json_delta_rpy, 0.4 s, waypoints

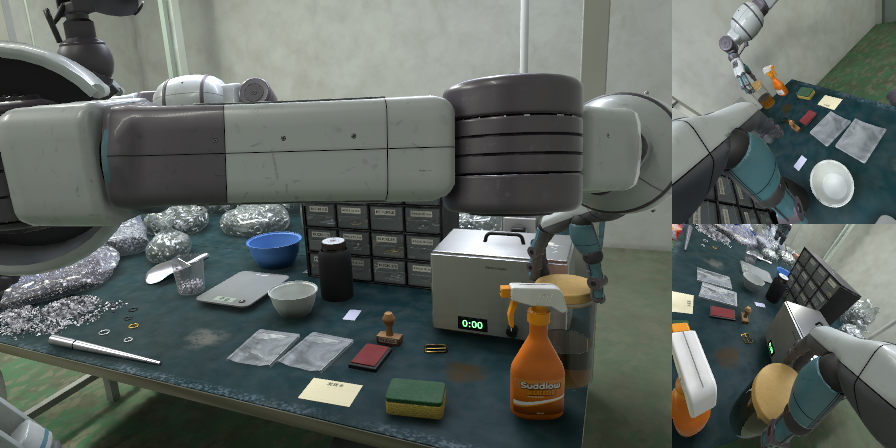R 843 -114 917, 0 0 -100, -14 99 0, 105, tips 21 -5 153, 30 121 155, 6 121 154. L 496 419 1019, -1 0 -100, -43 90 0, 119, tips 21 14 152, 30 -128 154, 6 -130 154. Camera 210 -842 1293, 29 92 -27, 95 -32 -7

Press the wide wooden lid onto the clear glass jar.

{"right": {"position": {"x": -0.1, "y": -0.2, "z": -3.1}, "grip": 0.83, "thumb": {"thumb_x": 0.0, "thumb_y": 4.9, "thumb_z": 0.0}, "index": {"index_x": 0.0, "index_y": -4.4, "index_z": 0.0}, "middle": {"middle_x": 0.0, "middle_y": -5.2, "middle_z": 0.0}}, "left": {"position": {"x": -0.2, "y": 0.0, "z": 0.0}, "thumb": {"thumb_x": 0.0, "thumb_y": -0.3, "thumb_z": 0.7}, "index": {"index_x": 0.0, "index_y": -1.7, "index_z": -0.6}, "middle": {"middle_x": 0.1, "middle_y": 0.3, "middle_z": 0.4}}}
